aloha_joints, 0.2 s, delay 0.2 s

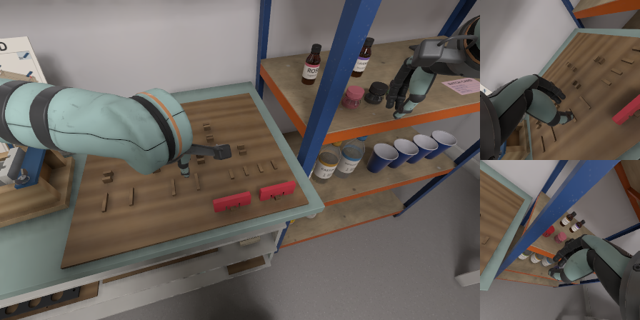R joints 129 92 -97 126 111 -90 98, 463 -262 251, 0 0 -100, 98 -17 0, 13, tips 13 26 104, 18 52 105, 3 52 105. L joints 98 57 -72 133 107 -123 152, 433 107 138, 0 1 -100, -97 -23 0, 27, tips 12 -19 104, 17 -59 106, 4 -59 106. Torso joints 211. Base. Head 0 40. Camera 163 0 469, 65 0 -76, 0 -100 0
[1.709, 0.989, -1.262, 2.323, 1.864, -2.153, 2.649, 0.34, 0.012, -0.019, 0.104, 0.017, -0.059, 0.106, 0.004, -0.059, 0.106, 2.252, 1.614, -1.686, 2.208, 1.936, -1.573, 1.718, 0.16, 0.013, 0.026, 0.104, 0.018, 0.052, 0.105, 0.003, 0.052, 0.105, 0.211, 0.000, 0.000, 0.000, 0.000, 0.699]

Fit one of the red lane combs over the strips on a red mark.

[1.747, 0.663, -1.428, 2.205, 1.819, -2.205, 2.939, 0.34, 0.013, -0.019, 0.105, 0.017, -0.059, 0.106, 0.004, -0.059, 0.106, 2.258, 1.616, -1.683, 2.208, 1.943, -1.579, 1.719, 0.17, 0.013, 0.026, 0.104, 0.018, 0.052, 0.105, 0.003, 0.052, 0.106, 0.209, 0.000, 0.000, 0.000, -0.001, 0.699]
